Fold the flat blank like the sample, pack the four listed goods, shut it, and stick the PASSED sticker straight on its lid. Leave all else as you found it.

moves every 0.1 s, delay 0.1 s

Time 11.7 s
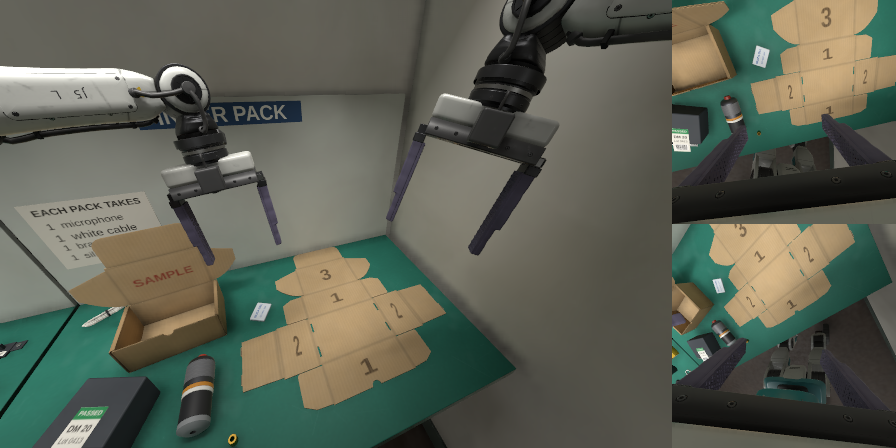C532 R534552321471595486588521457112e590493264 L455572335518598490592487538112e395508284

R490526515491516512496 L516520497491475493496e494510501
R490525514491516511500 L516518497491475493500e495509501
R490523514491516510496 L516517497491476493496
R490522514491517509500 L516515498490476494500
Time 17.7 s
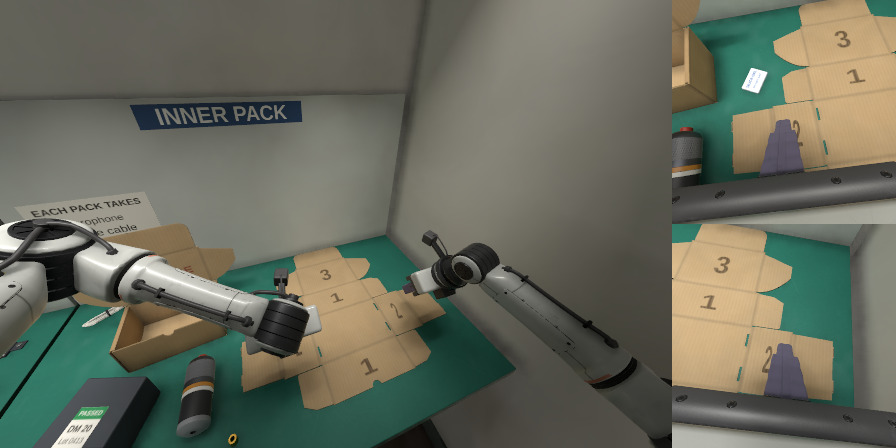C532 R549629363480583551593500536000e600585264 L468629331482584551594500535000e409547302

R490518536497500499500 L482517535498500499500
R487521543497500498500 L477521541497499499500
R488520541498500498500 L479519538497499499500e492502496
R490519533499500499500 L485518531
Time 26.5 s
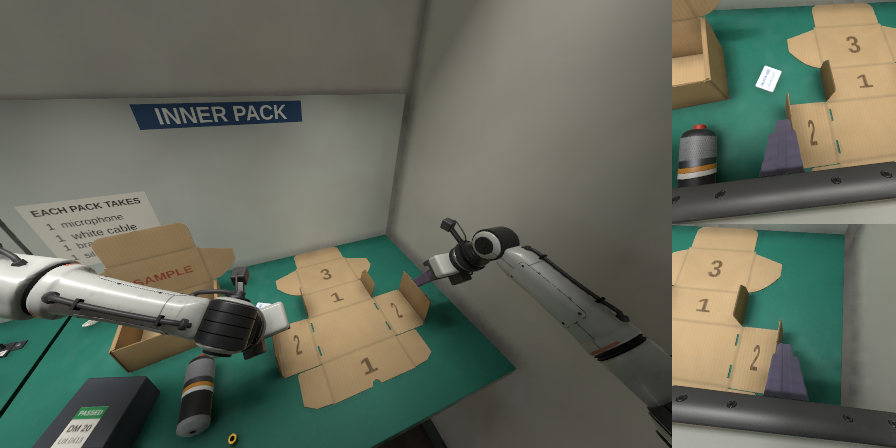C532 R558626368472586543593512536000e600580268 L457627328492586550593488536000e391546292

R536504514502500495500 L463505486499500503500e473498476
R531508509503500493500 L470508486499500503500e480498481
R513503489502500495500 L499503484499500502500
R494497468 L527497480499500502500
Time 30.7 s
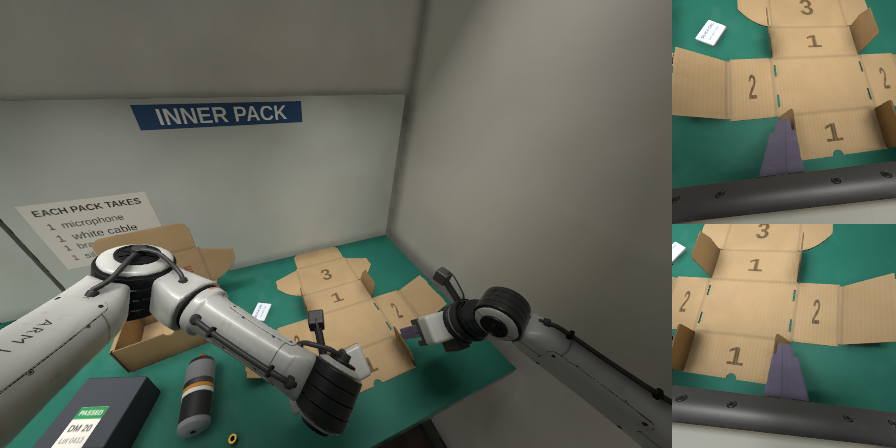C532 R539636332466585541592520535000e609591247 L496636315498585553592481535000e429561305

R486517495498500506500 L513517505502500494500
R489517496498499504500 L511517504501500496500
R492515497 L508516503
R495511498 L505511502
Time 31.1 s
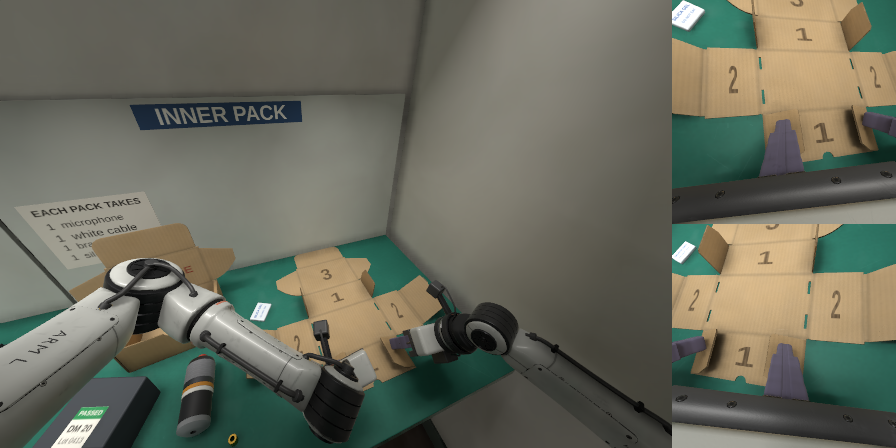C532 R534643330461584538590526535000e607594246 L501644317503584555590474534000e431566304

R497507499 L503506501
hold
R501499500500500499500 L498499499e500496501
R512485504501500497500 L487485495499500503500e492486504
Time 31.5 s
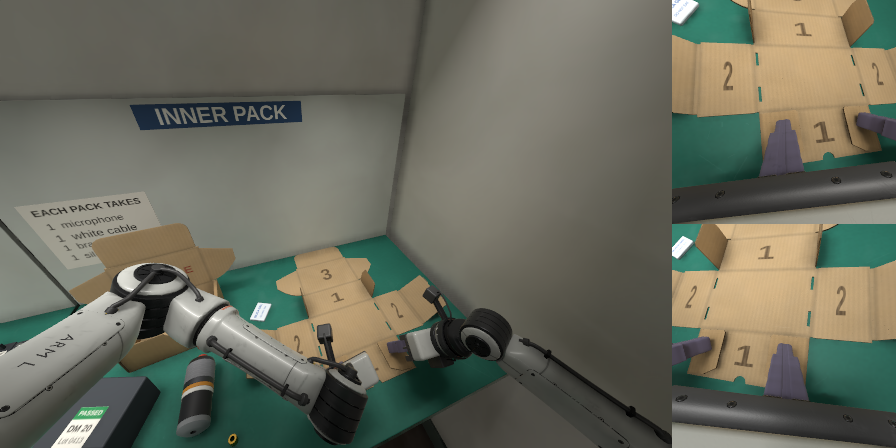C532 R533645330461584538590526535000e607595245 L501645317503584555590474534000e431567304

R524472510502500494500 L474471490497500507500e487480504
R529469515504500490500 L469473488495500512500e491480504
R526475518505500487535 L469483488494500515500e499486503
R514481523505500487500 L481493482491500511500e504492502
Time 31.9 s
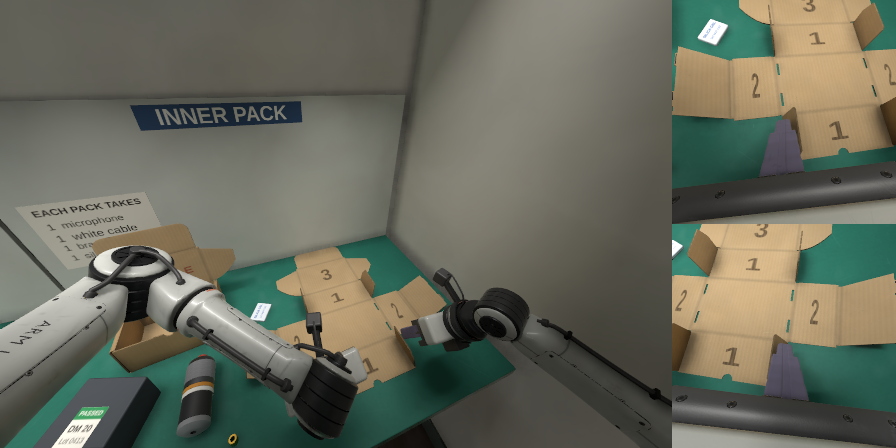C532 R544633336474586543593510536000e610588250 L489635312490586549593491535000e428559305

R498486528504500490540 L495502475488500506500
R481494531502500494540 L508509468486500500500
R470501533501500498540 L517513465484500496500
R471510535500500500540 L526516476484500494500
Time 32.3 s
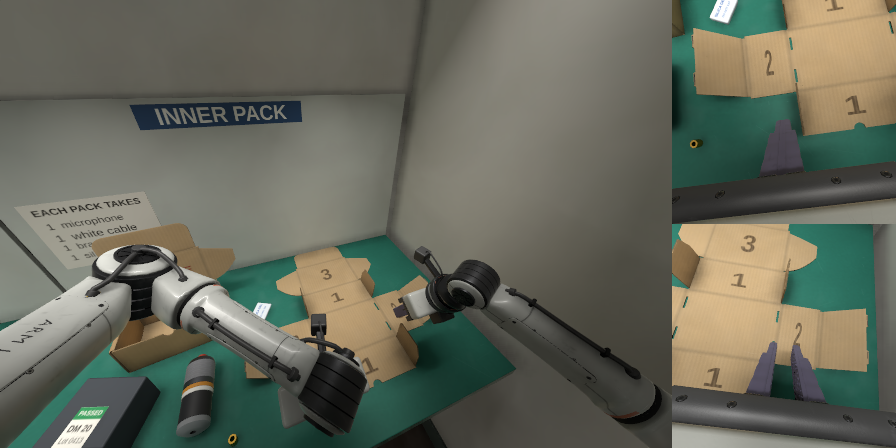C532 R538629349482587546593500536041e599588263 L491638298489595530594500535000e430562305

R477518536500500500540 L530517490485500494500
R484529533501500500540 L520511497490500496500
R489533528501501500540
R494522515501501500527
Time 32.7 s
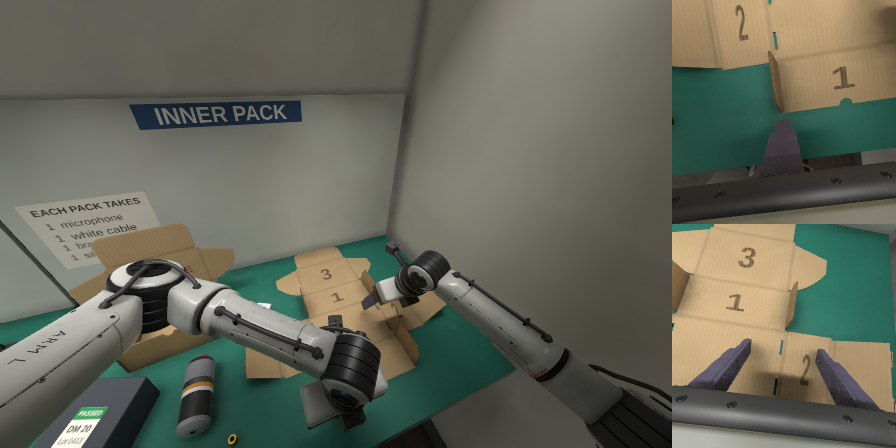C532 R530641363483587546593500536120e585589271 L499642296494599516594500535000e431566304

R498507505
hold
hold
hold
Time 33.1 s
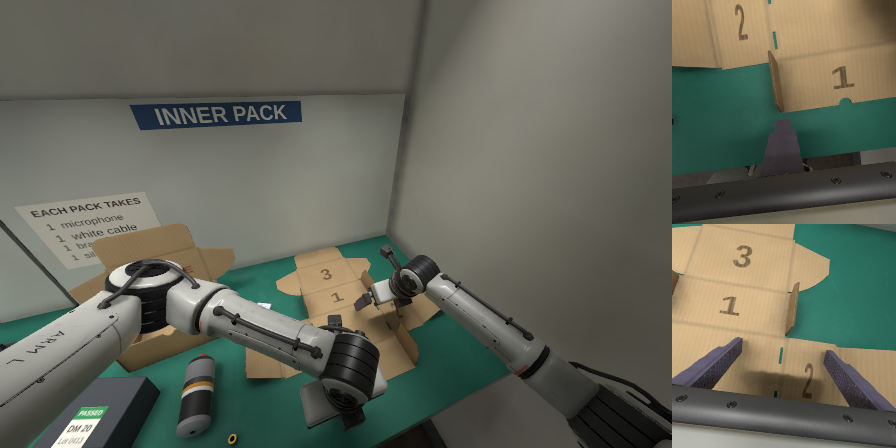C532 R529642365483587547593499536128e584589272 L499642296494599516594500535000e431566304

R502506500 L500500502
R503511500 L500500504
R502512500500499499500 L501500504
R500510500501499498500e500500500 L500500504
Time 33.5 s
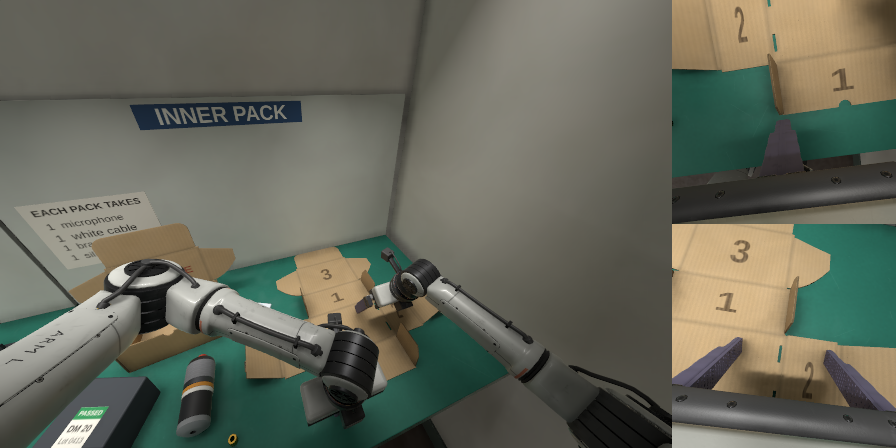C532 R530646365483587547593499536127e584590271 L499642297494599516593500536000e431566304

R500510500501500497500 L499500506
R500515499501501496500 L497500509
L497500508
R501516500 L498498506
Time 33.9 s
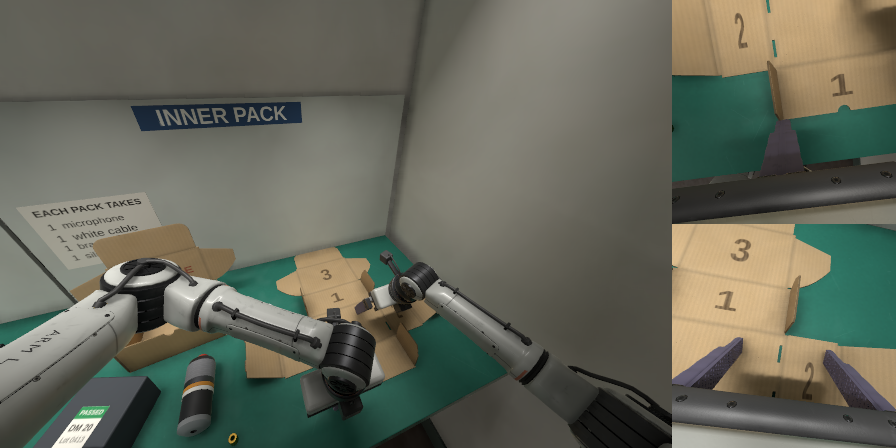C532 R530646365483586549593497537126e584590272 L499642300494599516594500535000e430565305

L498496506
L498494507499499500500
L497491509497499500500e494491502
L496489511496500499500e491488502
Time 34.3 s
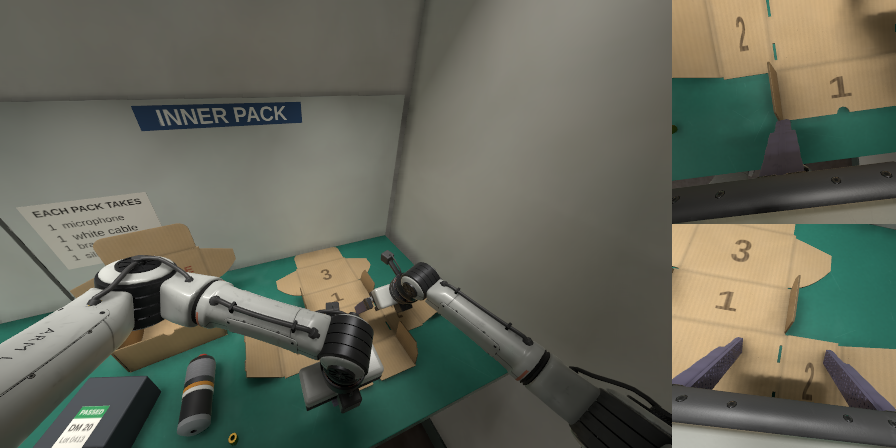C532 R530646366482586548593499537127e584590271 L498639301495599513593500536000e428563305

R501515499 L495487513495500498500e488491500
L495486515495500498500e486491500
L493485519495500498500
L492486522494500498500
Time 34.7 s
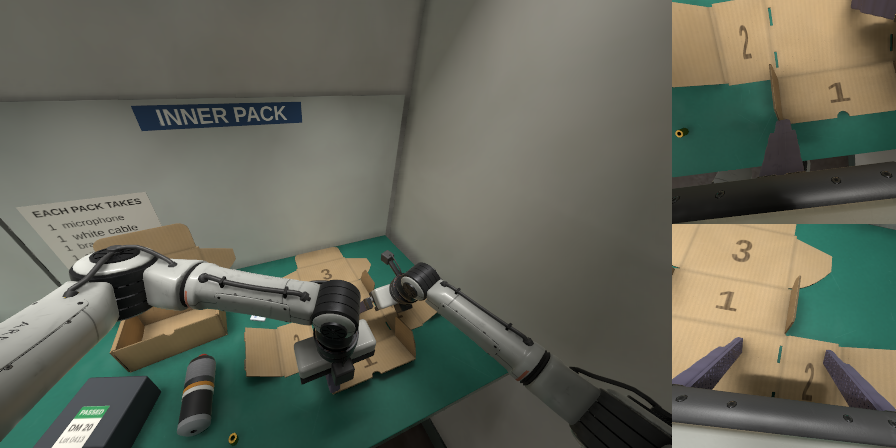C532 R530646366482586548593499537127e584590271 L496632306498600504594500535000e423559305

L491489525494499498500
L490492527493499497500
L489496529493500497500
L489500529493500497500
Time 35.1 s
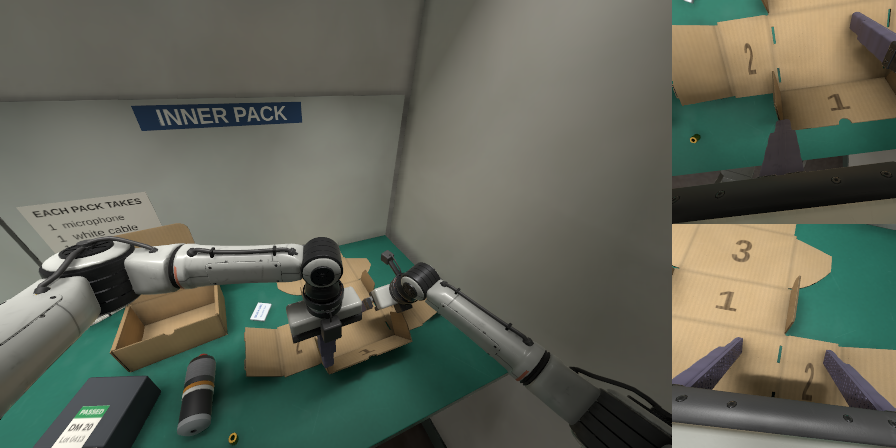C532 R530646366482586549593498537127e584590271 L493627314502600493593500536000e419557305

L489505527493500497500
L491508523494500498500
L493510518
L494510512499500500500
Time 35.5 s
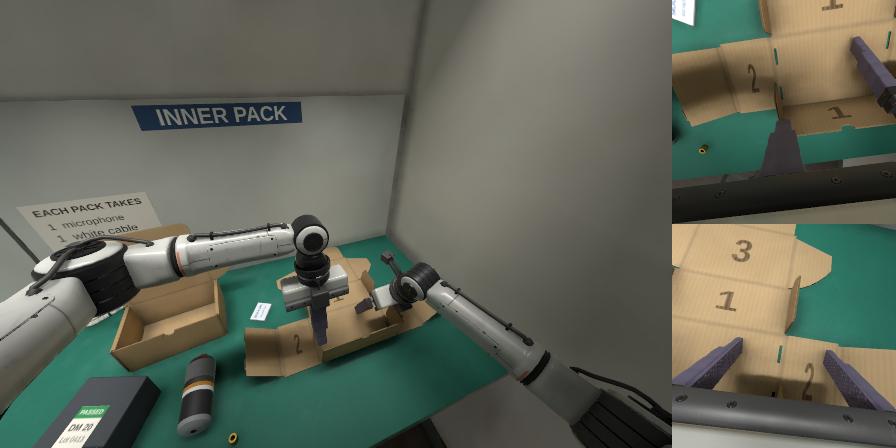C532 R530646366482586549593499537127e585590271 L489627325506599484593500536000e417557304

L497509506
L498507503
hold
hold
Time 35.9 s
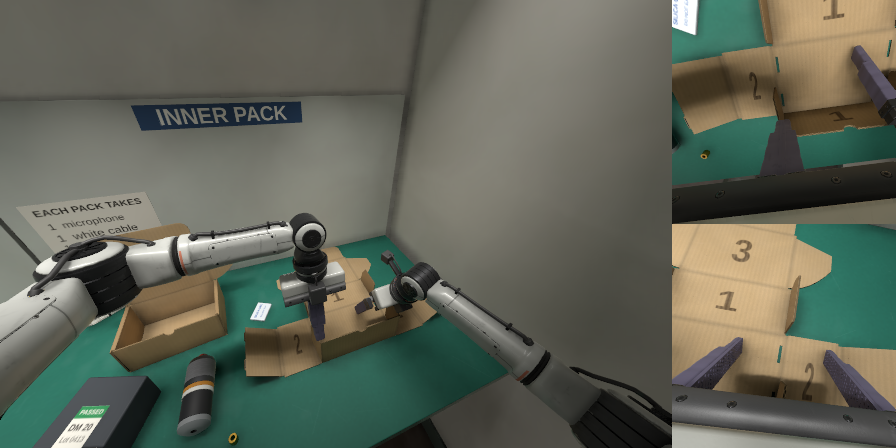C532 R530646366482586548593499537127e585590271 L489627327506599484593500536000e417558304

R501514499507500498500
R501513499514500501500
R502513499517501503500
R502512498516500502500 L499505502500500500500
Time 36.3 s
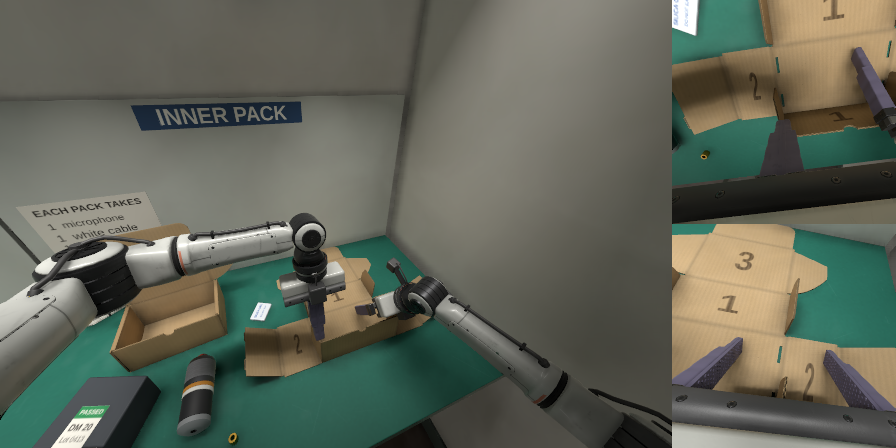C532 R530645365477577560593499537127e589593266 L489627327506599484593500536000e417558304

R501512499509500499500 L493499517504500502500
R501513499 L486493535509500504500
L483495546512500505500
L482500549514500505500e502489502
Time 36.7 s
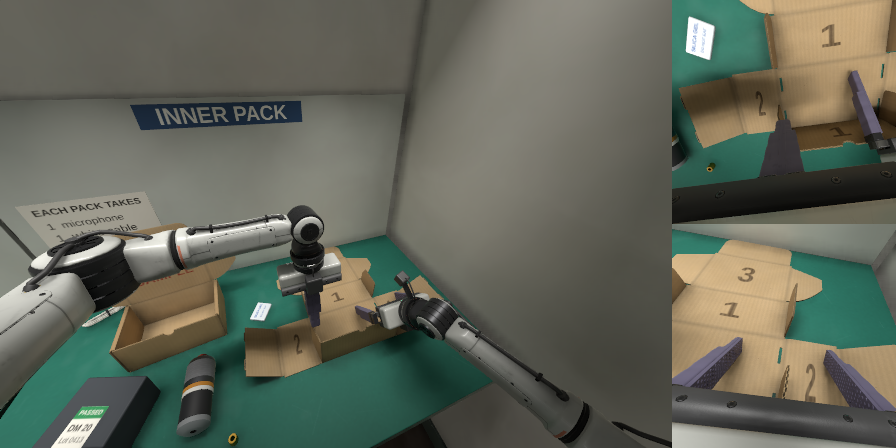C532 R530645365474568569593499536127e593597258 L484625339501600496593500536000e418555305

L482502550516500506500
L481502550516500506500
L481503550516500506500
L482505550515500505500
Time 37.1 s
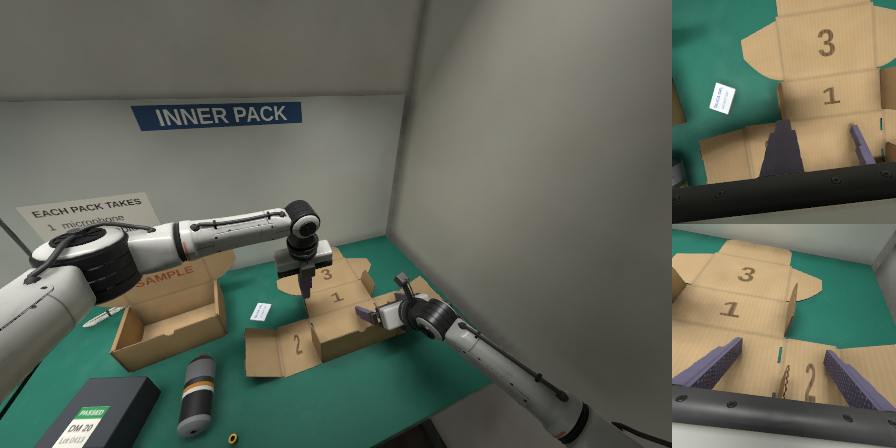C532 R530645365474568569593499537127e593597258 L476626358494598517593500536000e419553305

L483509549507500503500
L484513544500500500500
L490510527
hold
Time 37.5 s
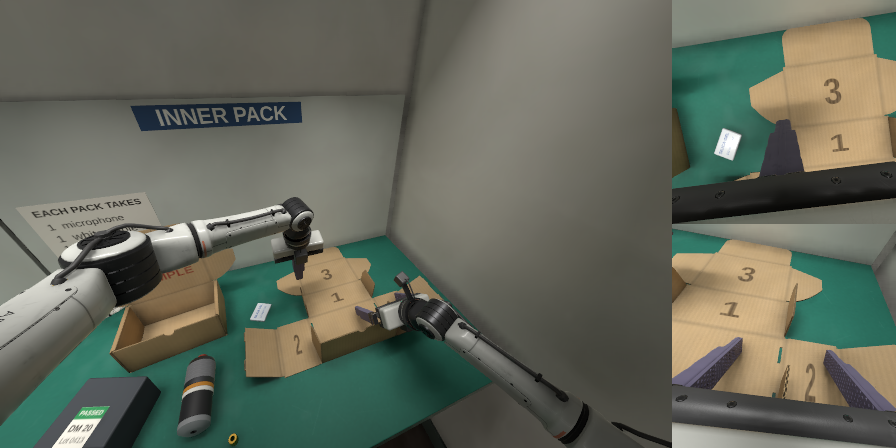C532 R530645365474568569593499537127e593597258 L468630378490596524593500536000e424554306

L501502501500500500500
hold
hold
hold
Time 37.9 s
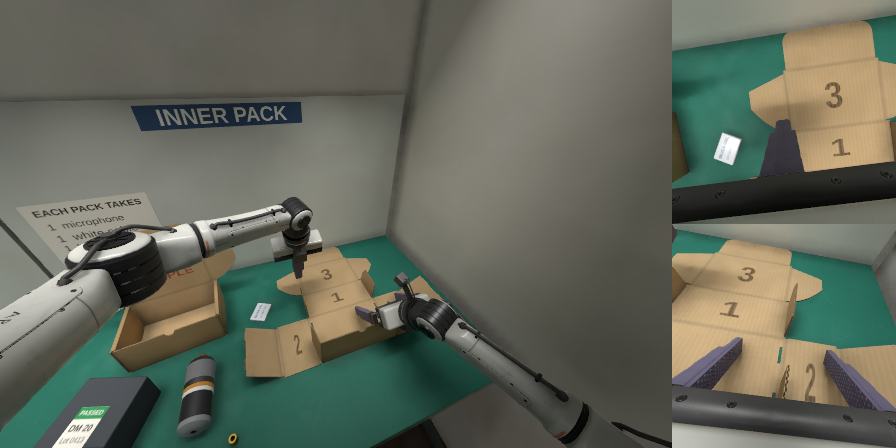C532 R530645365474568569593499537127e593597258 L469630378490596525593500536000e426555306

hold
L500502501
L500502502
hold
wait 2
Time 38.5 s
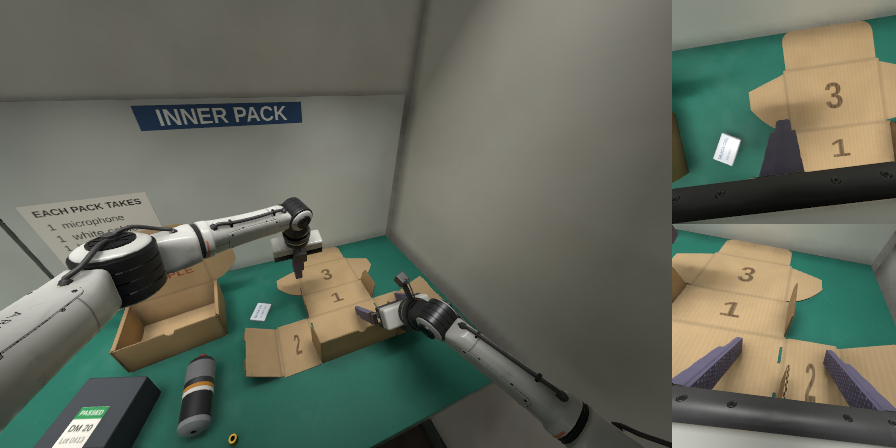C532 R530645365474568569593499537127e593597258 L468630379490596525593500536000e426555306

L503523499500501500500e504507500
L505541496e506515498
L505530493
L503509491
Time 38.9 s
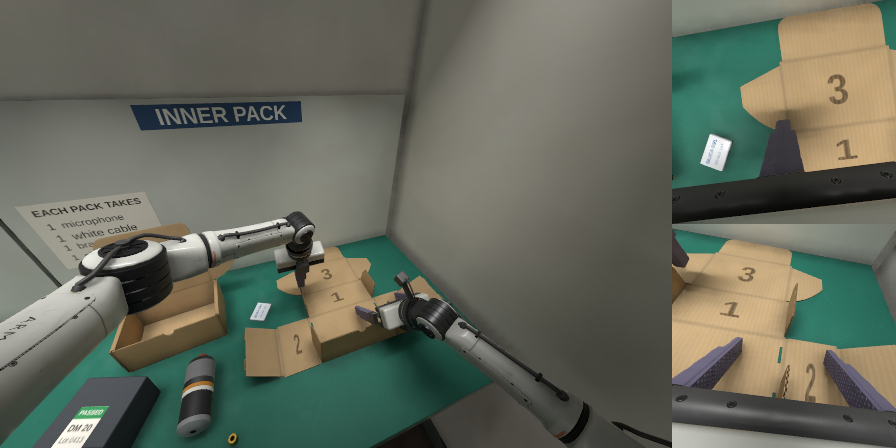C532 R530645365474568569593499537127e593597258 L470641377490597524594501535000e428558306

L502500493
L502499495
L503498495
L504495494
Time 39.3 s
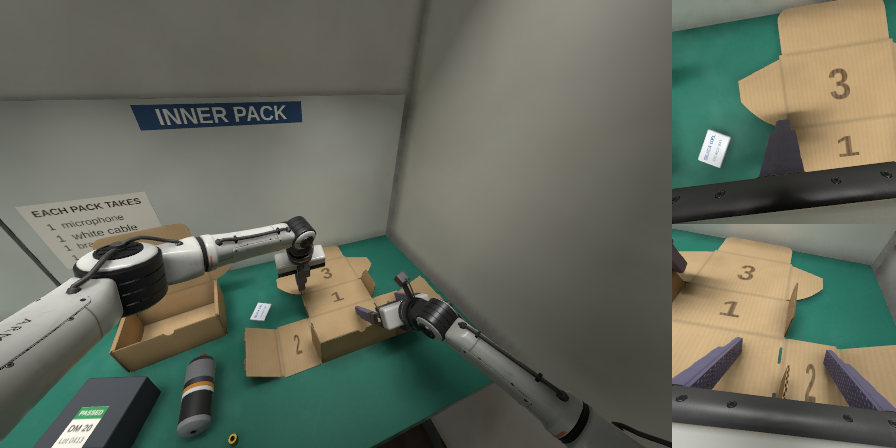C532 R530645365473568569593499537127e593597258 L470640375490596526594500535000e426558306

L504492492
L505490490500501500500
L505488489502501501500
L506487486502500501500
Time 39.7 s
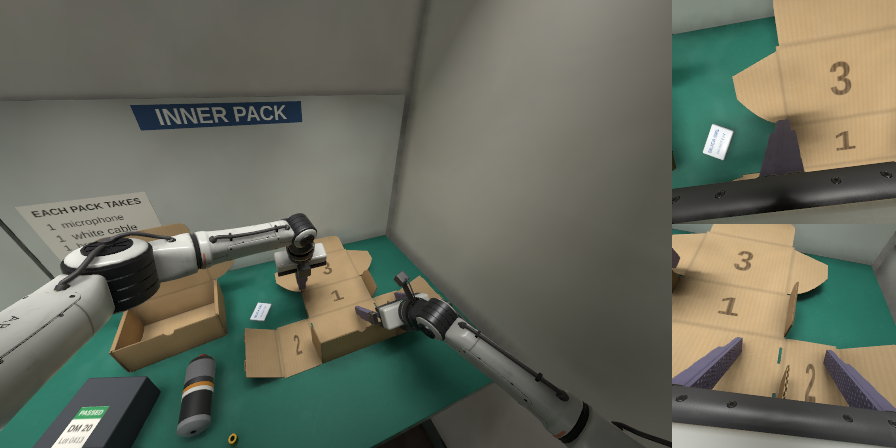C532 R530645365473568568593499537128e593597258 L472635372489595528594500534000e423556305

L507485483503500501500
L508486480503500501500
R503513498500501495500 L509489477
L510493475
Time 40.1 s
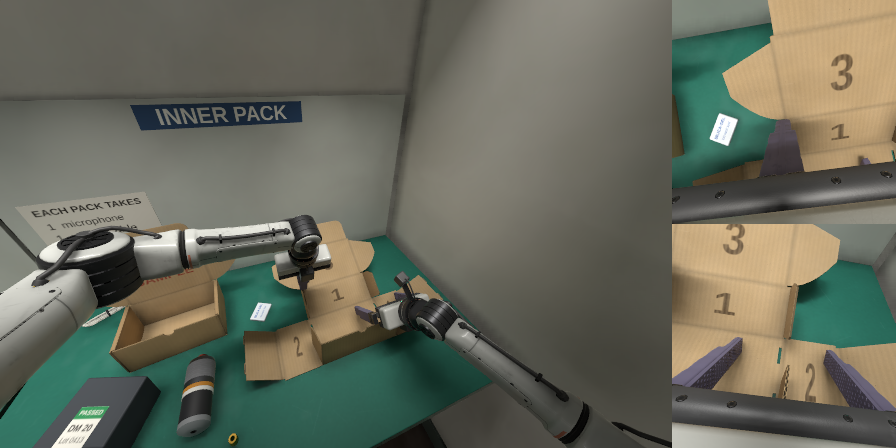C532 R530645365473568569593500537128e593597258 L474629366488593534594500535000e419554305

L511498474e498496500
L511503473
L510507474
L508510478
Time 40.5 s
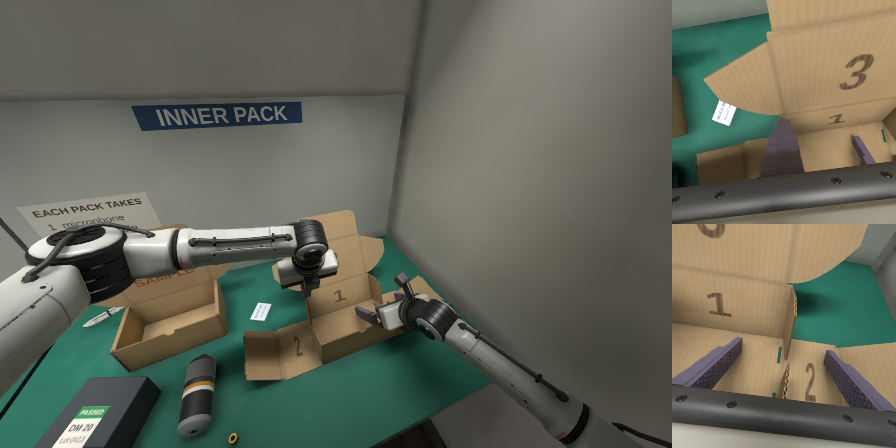C532 R530645365473567569593499537128e593598258 L479626354488593534594500535000e418552305

L506512484
L504512489
L502511494
hold
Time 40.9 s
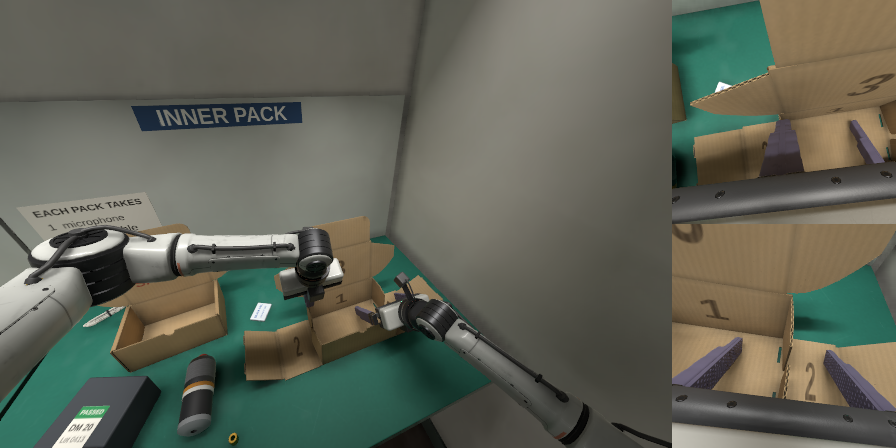C532 R530645365473567569593499537128e593598259 L481627349488594533594500535000e418553305

hold
hold
L500510498
L501511495
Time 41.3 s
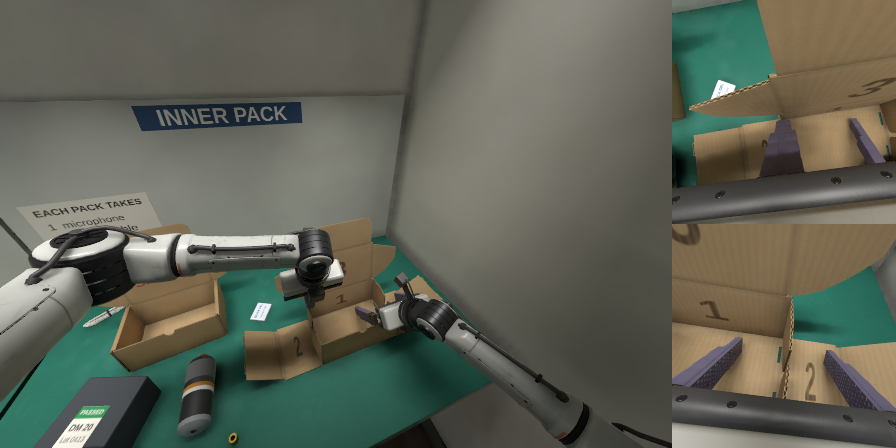C532 R530645365473567569593499537128e593598259 L481627349488594533594500535000e418553305

L501512494
L501512495
L501512496
hold
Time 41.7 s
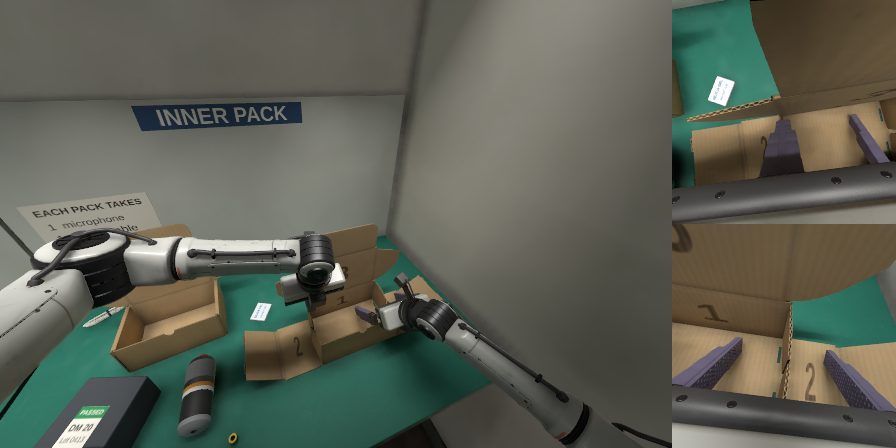C532 R530645365473567569593499537128e593598258 L482628347488593534594500535000e418554305

hold
R502509500500501497500
R502505500500501498460
R502504501500501498460
R502504502500501498460
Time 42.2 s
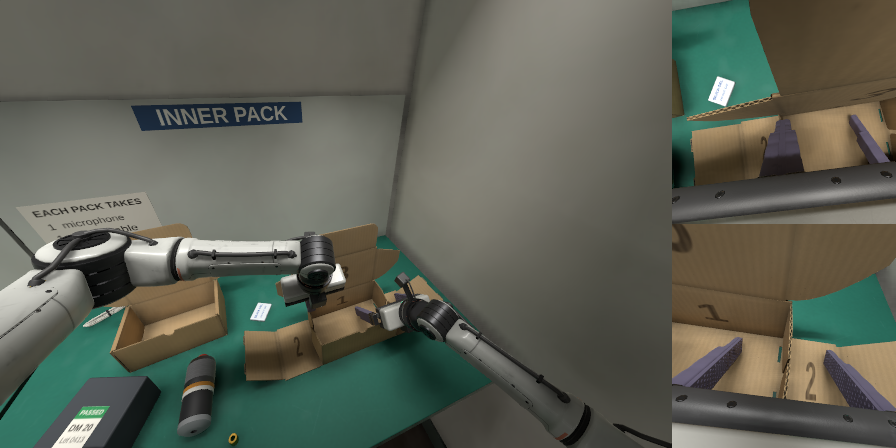C532 R530645364473568569593500537128e593598258 L482627347488593534594500535000e418554305

R502504502500500498460
R501504501500500498460
R502504501500501499460
R501504501500500499460
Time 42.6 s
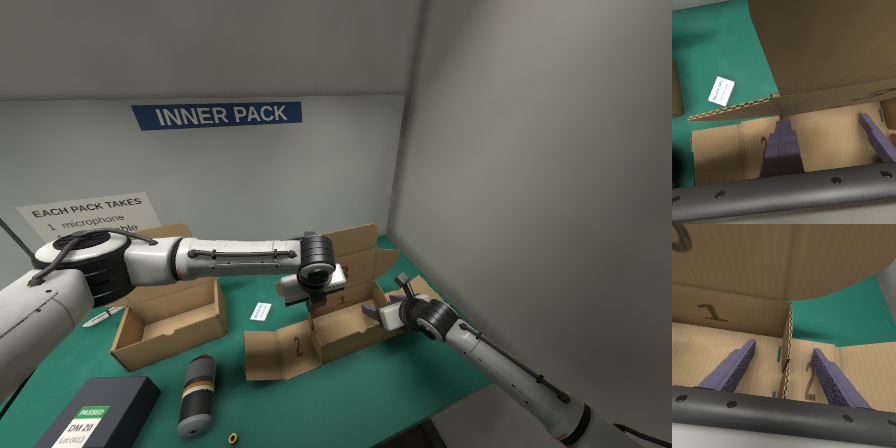C532 R530645365474568569593499537085e593598258 L482627347488593534594500535000e418554305

R501504502500500499460
R501504502500501499460
R501504501500501499476
R501504501
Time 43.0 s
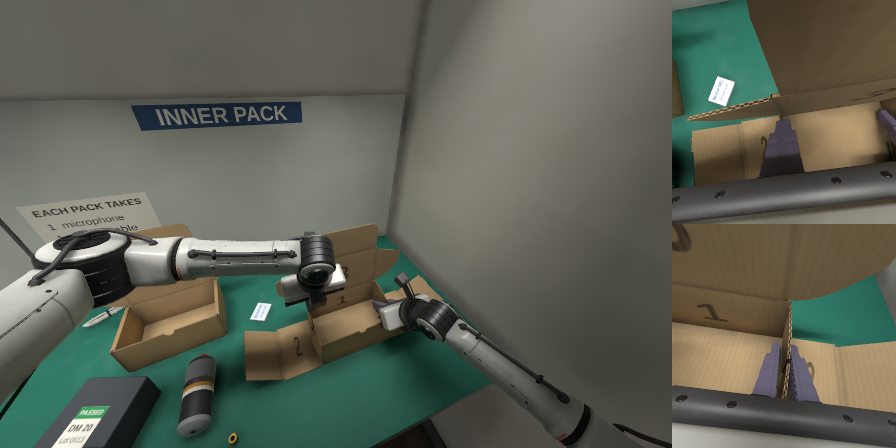C532 R530645365474568569593499536007e593598258 L482627347488593534594500535000e418554305

hold
L500509496497500500540
R504503503500501499500 L495496492498500500540
R504502503500501500500 L489483486499500500540e485489497
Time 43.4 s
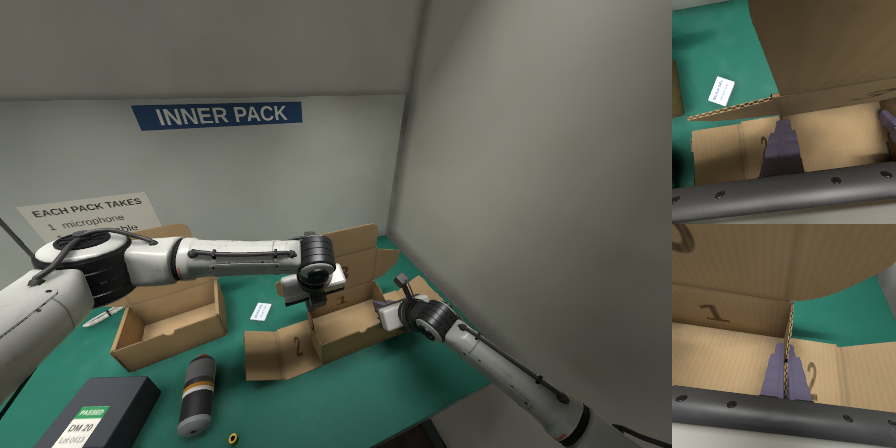C532 R529645364473568569593500537003e593598258 L482627347488593534594500535000e418554305

L477483483503500503540e480487495
R501502501 L468493479507500507523
L463501477509500508500
L462504477508500508500
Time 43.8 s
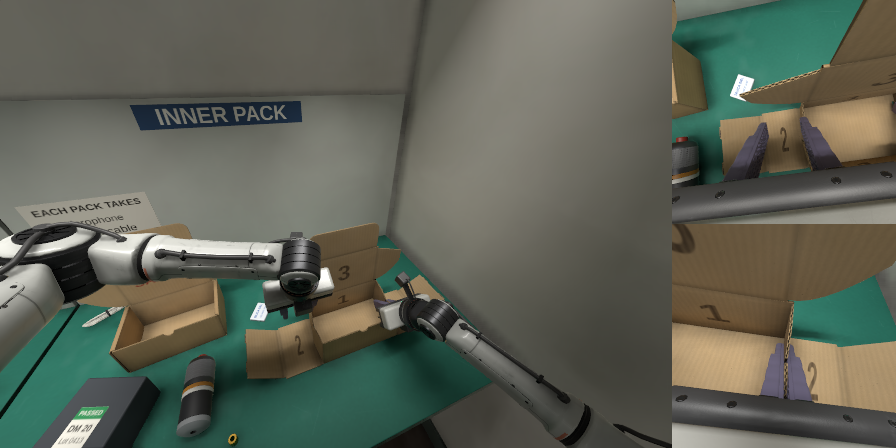C532 R530645365473568569593500536003e593598258 L470622337482590540594503535050e407550301

L463506478508500509500
L464510479507500508500e486503492
L469521484504499505500
L475531489
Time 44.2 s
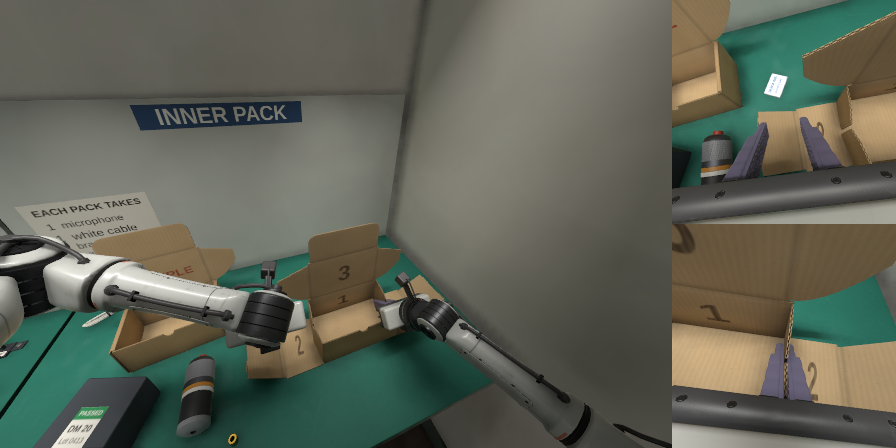C532 R530645365473568569593500536003e593598258 L456625328473582550593510535050e401551298

L484536494500500500500
L494533498
L506520502
L515506505499500501491
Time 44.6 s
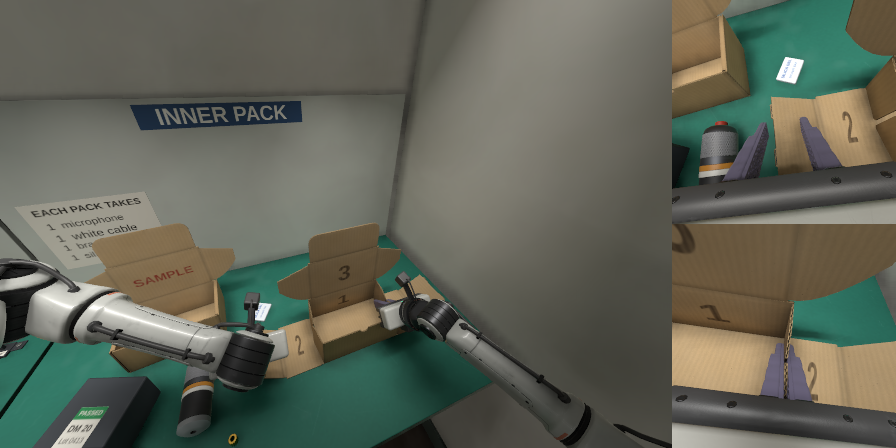C532 R530645365473568569593500536003e593598258 L448639325472581551593510536050e397558295

L522494508499500502500e524498514
L527489510499501502480e529496515
L532488512498501502500e532495515
L533491512498501502500e531498513
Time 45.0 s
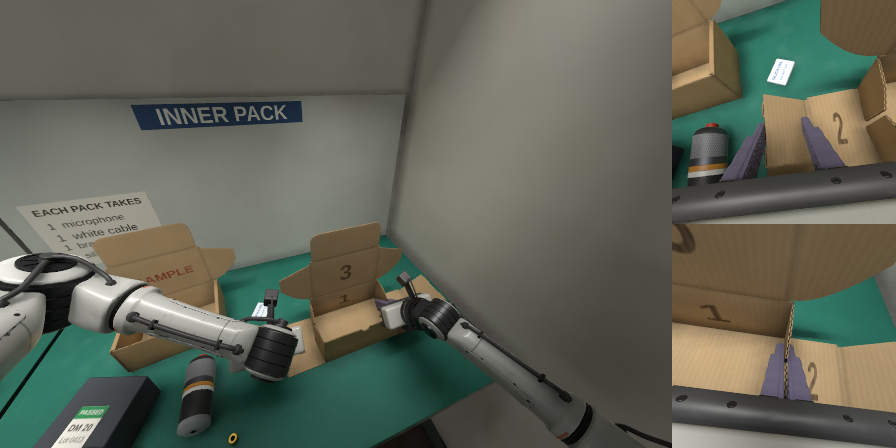C532 R531645365474568569593500536003e593597258 L455637328467580549592515536047e406558300

L520498505e519501507
hold
L501502498500500499468
hold
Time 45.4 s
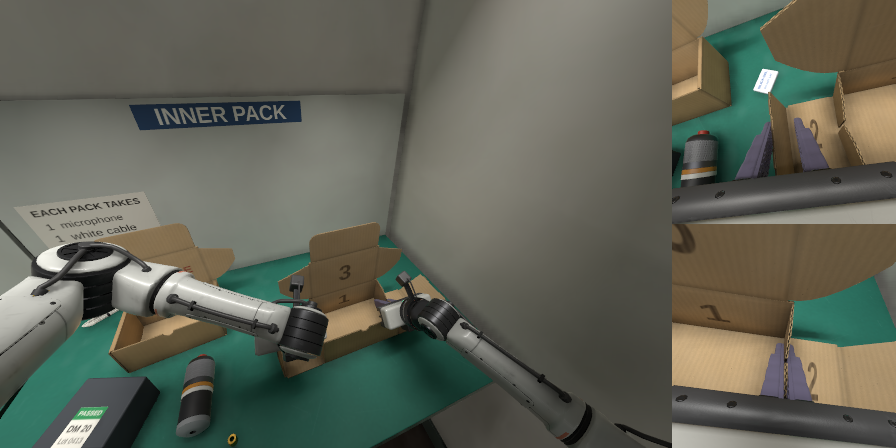C532 R531645365473568569593500536002e593597258 L463633331465580548592518536023e415557303

L501504498
hold
hold
hold
L501495499498501503500
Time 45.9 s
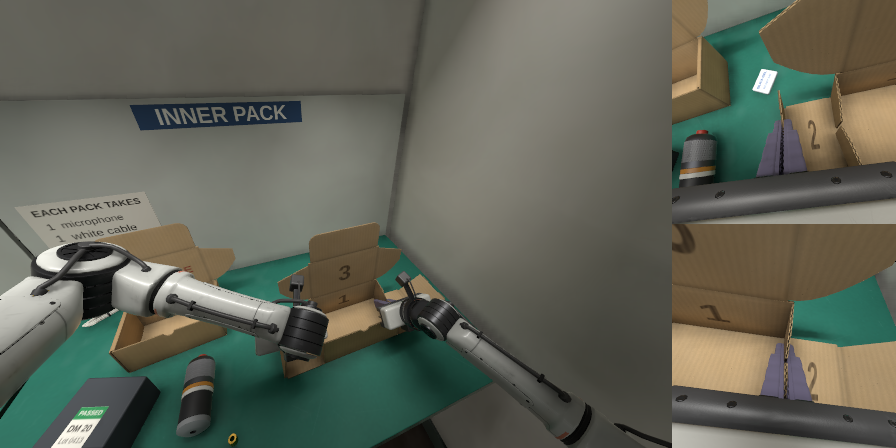C532 R530645365473568569593500536002e593597258 L464633331466581549592517536002e415557303

L504485500497501506500
L508478503497500508500e521484508
L511477504497500508500e527476509
L515477506497501508500e533470508
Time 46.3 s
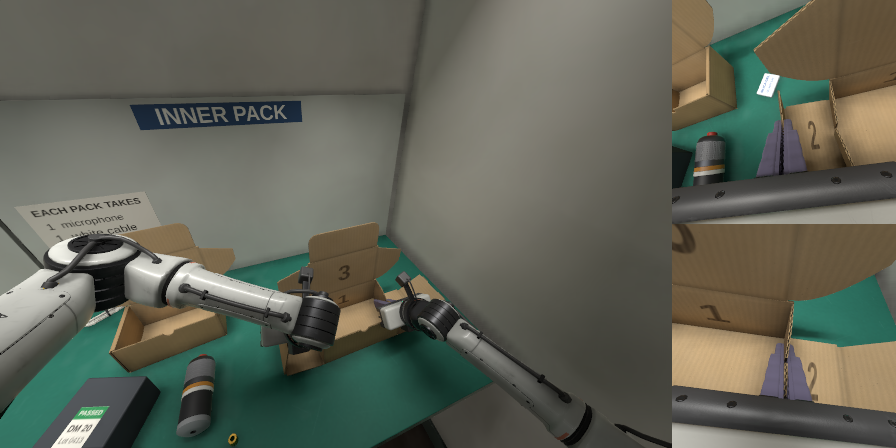C532 R530645365473567569593500536003e593598257 L466626332459579545590527535002e424551306

L518479507497501508500
L523481508497501508500e542469502
Re501504502 L525483509497501509500e549465499
L529484512497501508500e549475495
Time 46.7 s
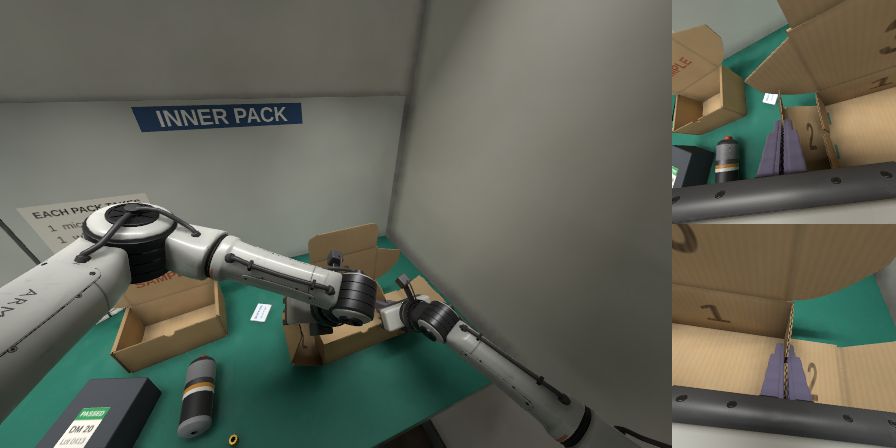C532 R530645365473567569593500537003e594597257 L473618334449575541586539534002e438541308

L530489512498501508500e547487492
L531495513498501508500e546502490
L531498512498501507500e541511489
L520501508e524509493
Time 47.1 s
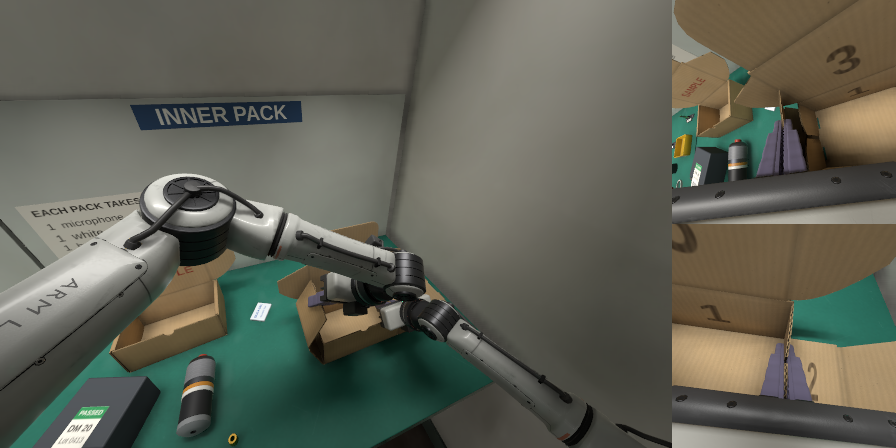C532 R530645365473567569593500536003e593597258 L486613339438569537578554531002e460536305

L504502502502502499528e502499499
L488501496506503493500e473489508
L476500492510503487500e449482513
L470496490512504483500e440477510
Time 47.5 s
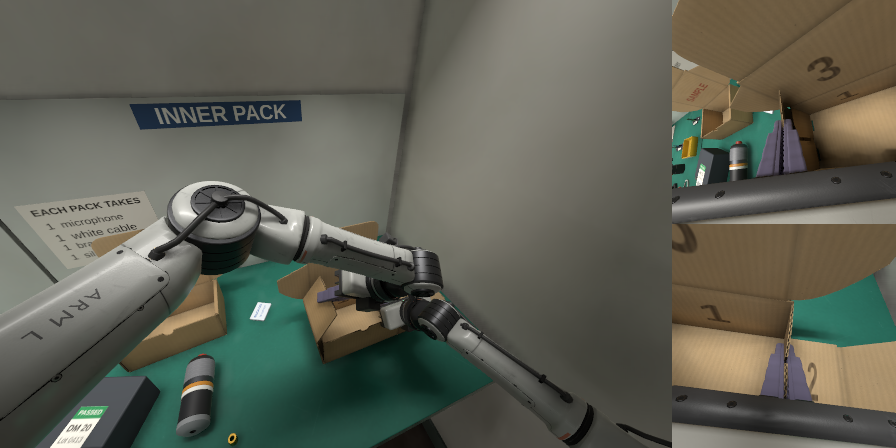C532 R530645365473567569593500536003e593597258 L488612340438569538579554531002e462536304

R500503500499500499500 L467490489514504482500
L463485489515503483500
L457484491514501484500
L453490492511501487500
